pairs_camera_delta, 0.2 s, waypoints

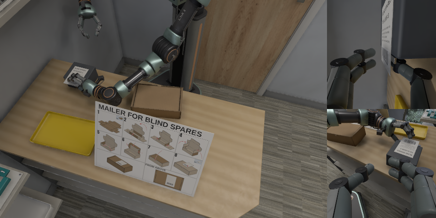R -359 -375 1101, 22 97 -6, -97 21 -15, 26, tips 0 -22 146, 12 20 146, -12 21 147. L -427 -129 1048, -87 -33 38, 12 60 79, 20, tips 0 19 145, 12 -19 146, -12 -18 147. Base. Camera 905, 1 -53 -84

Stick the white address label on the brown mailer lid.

R: position x=+0 y=+0 z=+0 thumb thumb_x=+0 thumb_y=+0 thumb_z=+0 index index_x=+0 index_y=+0 index_z=+0 middle middle_x=+0 middle_y=-1 middle_z=+0 | L: position x=+0 y=+1 z=-2 rotation rx=+0.0 ry=+0.1 rz=+0.0 grip=-8 thumb thumb_x=+0 thumb_y=-4 thumb_z=+0 index index_x=+0 index_y=+4 index_z=+0 middle middle_x=+0 middle_y=+5 middle_z=+0 | base forward=+0 left=+0 turn_left=+0.0
